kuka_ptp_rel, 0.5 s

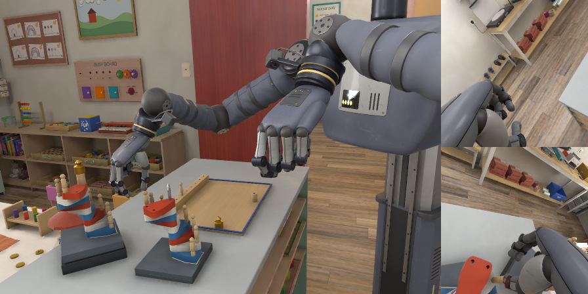R joints 35 50 -27 105 47 -83 27, 554 -318 223, -10 0 -100, 99 4 -10, 29, tips 14 26 124, 23 69 125, 6 70 126, -10 40 66, -22 39 60. L joints 84 38 -73 131 58 -108 92, 453 115 354, 0 0 -100, -98 -18 0, 9, tips 18 -30 106, 18 -64 107, 7 -44 74, -10 -40 66, -22 -39 59. Torso joints 795. Base. Camera 782 494 541, -49 -83 -26, -85 52 -5

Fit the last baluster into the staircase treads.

R: PTP_REL {A1 -3.86, A2 5.57, A3 4.81, A4 6.06, A5 -0.12, A6 -3.38, A7 9.03}
R: GRIP(28.4)
R: SET_thumb({thumb_x 0.5, thumb_y 2.1, thumb_z 0.0})
R: SET_index({index_x 0.0, index_y -2.5, index_z 0.0})
R: SET_middle({middle_x 0.0, middle_y -2.5, middle_z 0.0})
L: PTP_REL {A1 0.04, A2 -0.09, A3 0.01, A4 0.08, A5 0.03, A6 -0.12, A7 0.12}
L: GRIP(9.4)
